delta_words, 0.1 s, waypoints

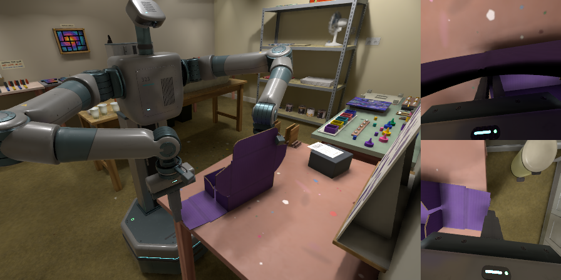R -118 506 484, 1 100 1, -83 1 -56, 0. L 175 510 685, 0 100 0, -82 0 -57, 10. Base. Camera 524, -1 45 89, 100 3 0

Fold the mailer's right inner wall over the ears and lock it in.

R right 9 up 20 away 5 tipaway 9 tipright 12 open 1 L left 3 down 16 near 1 tipaway 0 close 10 B500500501
